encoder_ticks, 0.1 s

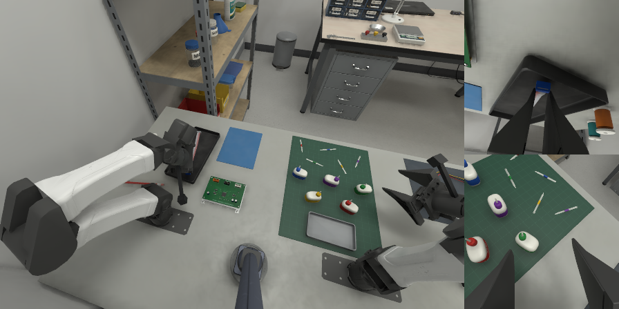R joints -48 -7 130 54 45 71, 318 -362 116, 54 45 -71, 80 -54 27, 75. L joints 15 -45 155 41 105 27, 226 279 28, 51 12 -85, -25 97 -1, 16. Camera -89 20 634, 57 16 -80, 28 -96 0
1505,1967,3526,2667,2564,2859,75,2224,1540,3814,2518,3238,2351,16

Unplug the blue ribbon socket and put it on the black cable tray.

1505,1967,3526,2667,2564,2859,75,2224,1540,3814,2517,3238,2351,30
